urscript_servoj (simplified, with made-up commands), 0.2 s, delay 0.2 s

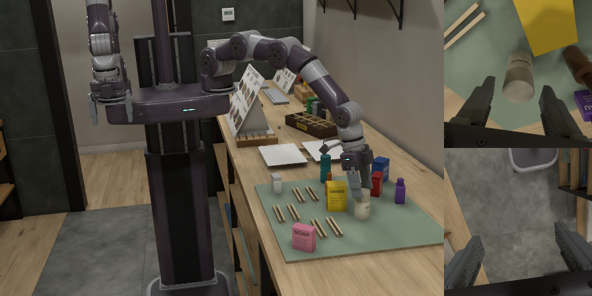R joints -5 -13 29 123 0 41 5, 307 -165 316, 0 0 -100, 0 100 0, 94. L joints 36 68 14 50 -3 35 11, 530 540 100, 17 16 -97, -70 71 0, 60. Torso joints 862. Base. Camera 1725 42 705, -94 8 -34, 11 99 -7
right: servoj([-0.0895, -0.2218, 0.5138, 2.1386, 0.0005, 0.7109, 0.0891])
right: rq_move(0)
left: servoj([0.6287, 1.1841, 0.2442, 0.8740, -0.0593, 0.6057, 0.1977])
left: rq_move(92)
set_torso([0.862])
set_base([0.000, 0.000, 0.0000])

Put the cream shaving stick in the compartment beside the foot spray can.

left: servoj([0.6284, 1.2272, 0.2456, 0.8488, -0.0613, 0.5827, 0.2004])
